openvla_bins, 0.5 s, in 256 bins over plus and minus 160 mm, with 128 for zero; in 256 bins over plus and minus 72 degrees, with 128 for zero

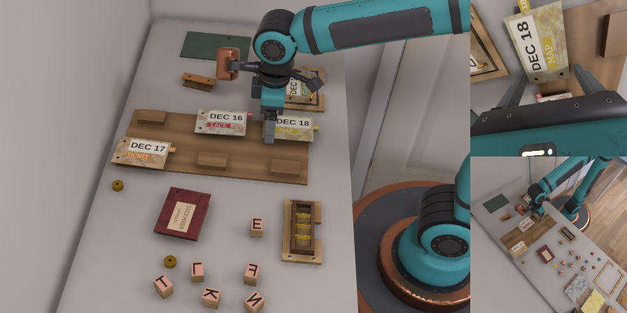R 77 -75 1263, -2 68 73, -9 73 -68, 89. Camera 906, 2 -68 -73

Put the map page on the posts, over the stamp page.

128 128 128 128 128 128 161
